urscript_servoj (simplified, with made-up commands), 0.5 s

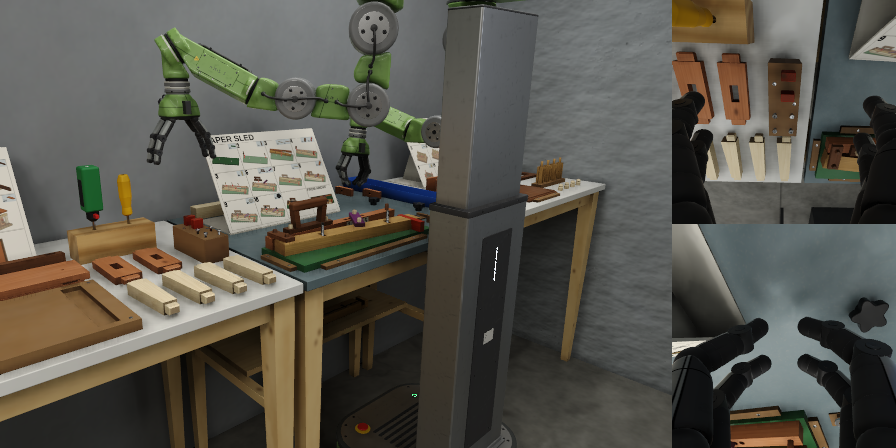R joints -8 -24 64 68 138 135 -111, 443 -106 91, 0 14 -99, -32 -94 -13, 24, tips 18 -20 147, 18 19 146, -18 20 147, -18 -20 147. L joints 45 2 80 36 73 -163 118, 409 529 243, 0 0 -100, 0 -100 0, 126, tips 18 74 147, 18 -74 147, -18 -74 147, -18 74 147. Torso joints 815. Base. Camera -790 1138 436, 70 -66 -27, -69 -73 1
right: servoj([-0.1470, -0.4269, 1.1142, 1.1942, 2.4065, 2.3647, -1.9442])
right: rq_move(207)
right: set_thumb([0.018, -0.020, 0.147])
right: set_index([0.018, 0.019, 0.146])
right: set_middle([-0.018, 0.020, 0.147])
right: set_ring([-0.018, -0.020, 0.147])
left: servoj([0.7900, 0.0416, 1.3922, 0.6197, 1.2784, -2.8403, 2.0580])
left: rq_move(0)
left: set_thumb([0.018, 0.074, 0.147])
left: set_index([0.018, -0.074, 0.147])
left: set_middle([-0.018, -0.074, 0.147])
left: set_ring([-0.018, 0.074, 0.147])
set_torso([0.815])
set_base([0.000, 0.000, 0.0000])

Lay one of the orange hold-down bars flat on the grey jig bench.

right: servoj([0.0922, -0.0278, 0.9437, 0.8557, 2.5628, 2.2298, -2.2809])
right: rq_move(203)
right: set_thumb([0.018, -0.021, 0.147])
right: set_index([0.018, 0.021, 0.147])
right: set_middle([-0.018, 0.021, 0.147])
right: set_ring([-0.018, -0.021, 0.147])
left: servoj([0.7905, 0.0405, 1.3935, 0.6198, 1.2786, -2.8410, 2.0579])
set_base([0.000, 0.000, -0.0003])
